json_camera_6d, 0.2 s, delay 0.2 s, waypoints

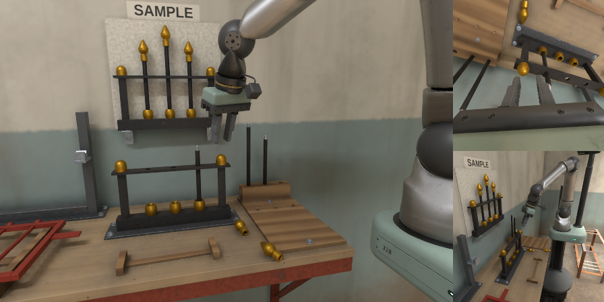R -13 -34 636, -15 87 47, -80 18 -58, 27. Base. Camera 312, -1 -98 -19
{"arm": {"position": [-0.013, -0.034, 0.636], "rotation": [0.585, 0.464, -0.665, -0.797, 0.177, -0.578], "gripper": 0.027}, "base": [0.000, 0.000, 0.000]}

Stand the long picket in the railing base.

{"arm": {"position": [0.029, -0.093, 0.699], "rotation": [0.645, 0.295, -0.704, -0.761, 0.170, -0.626], "gripper": 0.027}, "base": [0.001, 0.000, 0.000]}
